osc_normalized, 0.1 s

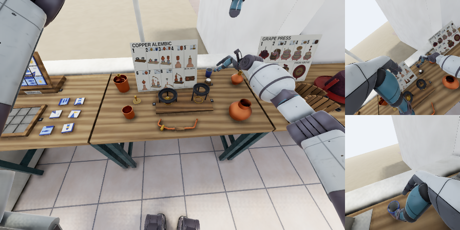R 1030 -248 92, 25 67 -70, 94 -35 0, 32, tips 21 22 153, 21 95 155, 9 54 92. L 594 -90 548, 0 0 -100, -100 0 0, 119, tips 21 14 152, 30 -130 154, 6 -130 154. Base. Head 5 55. Camera 200 6 624, 58 5 -82, 9 -100 0

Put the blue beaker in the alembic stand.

[0.000, 0.006, -0.011, 0.000, 0.000, 0.000, 0.45, 0.000, 0.000, 0.000, 0.000, 0.000, 0.000, 0.000, 0.000, 0.000, 0.000, 0.000, 0.000, 0.000, 0.000, 0.000, -1.00, 0.000, 0.000, 0.000, 0.000, 0.000, 0.000, 0.000, 0.000, 0.000, 0.000, 0.000, 0.000, 0.000, 0.000]
